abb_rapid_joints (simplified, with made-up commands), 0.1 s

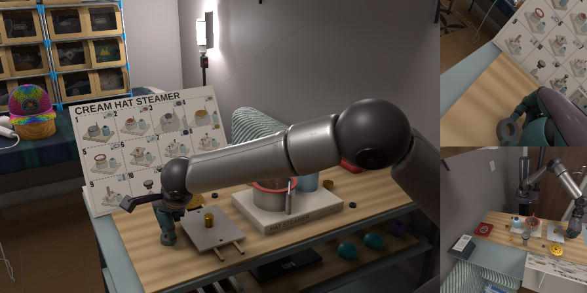R joints -64 50 -31 70 -13 43 59, 571 402 29, 2 -7 -100, 100 -9 3, 17, tips 15 25 124, 15 71 125, 6 43 72, -10 40 64, -21 39 58. Torso joints 592. Base. Camera -161 690 586, 79 -47 -40, -52 -85 -2
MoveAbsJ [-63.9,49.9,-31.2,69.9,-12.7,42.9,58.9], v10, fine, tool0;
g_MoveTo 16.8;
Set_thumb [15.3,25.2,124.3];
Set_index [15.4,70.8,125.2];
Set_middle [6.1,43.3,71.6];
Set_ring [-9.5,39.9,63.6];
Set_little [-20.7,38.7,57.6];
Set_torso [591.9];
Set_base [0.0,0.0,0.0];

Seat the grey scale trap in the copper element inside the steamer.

MoveAbsJ [-63.9,49.7,-31.2,69.9,-12.7,43.1,58.8], v10, fine, tool0;
g_MoveTo 2.3;
Set_thumb [16.1,35.9,122.3];
Set_index [16.8,60.1,123.4];
Set_middle [6.1,43.3,68.5];
Set_ring [-9.5,40.0,61.5];
Set_little [-20.0,38.7,55.9];
Set_base [-0.1,0.0,0.0];
